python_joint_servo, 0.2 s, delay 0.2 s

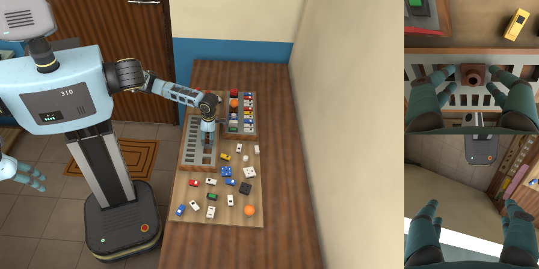R joints 126 44 -101 115 -60 92 159, 379 -130 427, 0 0 -100, 0 100 0, 112, tips 19 -66 131, 19 66 131, -19 66 131, -19 -66 131. L joints -47 7 59 117 -138 92 -68, 82 523 72, 0 0 -100, 92 -38 0, 57, tips 19 37 130, 19 -36 131, -19 -36 131, -19 36 131. Torso joints 807. Base. Camera 926 226 1132, -62 20 -76, 30 95 0
right.servo_j([2.207, 0.761, -1.768, 2.004, -1.054, 1.612, 2.779])
right.gripper.move(0.112)
right.move_thumb(0.019, -0.066, 0.131)
right.move_index(0.019, 0.066, 0.131)
right.move_middle(-0.019, 0.066, 0.131)
right.move_ring(-0.019, -0.066, 0.131)
left.servo_j([-0.827, 0.120, 1.037, 2.038, -2.405, 1.602, -1.184])
left.gripper.move(0.057)
left.move_thumb(0.019, 0.037, 0.130)
left.move_index(0.019, -0.036, 0.131)
left.move_middle(-0.019, -0.036, 0.131)
left.move_ring(-0.019, 0.036, 0.131)
torso.move(0.807)
base.move(0.000, 0.000, 0.000)

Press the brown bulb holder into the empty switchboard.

left.servo_j([-0.833, 0.127, 1.057, 2.057, -2.384, 1.626, -1.178])
left.move_thumb(0.019, 0.035, 0.131)
left.move_index(0.019, -0.034, 0.131)
left.move_middle(-0.019, -0.034, 0.131)
left.move_ring(-0.019, 0.034, 0.131)
